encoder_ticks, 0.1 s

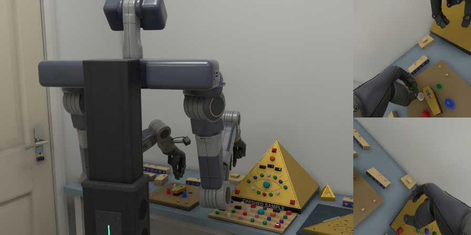R joints 30 11 -24 120 7 -93 -2, 441 -227 931, 0 0 -100, 100 0 0, 40, tips 15 19 125, 23 74 125, 7 74 125, -10 40 66, -21 39 60. L joints -19 12 -25 107 -14 -87 30, 413 -16 883, 0 0 -100, -98 19 0, 5, tips 15 -36 124, 24 -56 126, 6 -56 125, -10 -43 56, -22 -42 50. Torso joints 609. Base. Camera -1164 -520 1423, 94 30 -18, 30 -95 -2
2389,2170,1771,3416,2131,992,2030,40,15,19,125,23,74,125,7,74,125,-10,40,66,-21,39,60,1837,2186,1767,3267,1885,1064,2388,5,15,-36,124,24,-56,126,6,-56,125,-10,-43,56,-22,-42,50,609,0,0,2048

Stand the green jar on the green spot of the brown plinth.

2389,2171,1771,3416,2131,991,2030,40,15,19,125,23,74,125,7,74,126,-10,40,66,-22,39,59,1850,2203,1707,3244,1961,1106,2314,0,16,-47,120,22,-50,123,6,-52,123,-10,-43,56,-21,-42,50,608,0,0,2048
